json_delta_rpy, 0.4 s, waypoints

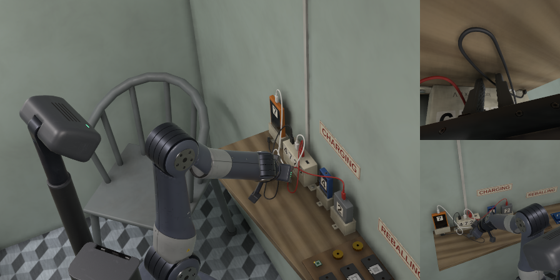R 483 -114 17, 64 8 -77, -12 99 0, 20. Base. Camera -796 -705 1475, 62 39 -68, 44 -89 -11

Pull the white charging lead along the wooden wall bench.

{"arm": {"position": {"x": 0.2, "y": 0.2, "z": -0.3}, "grip": 0.00}, "base": {"forward": -0.1, "left": -0.1, "turn_left": 0.0}}
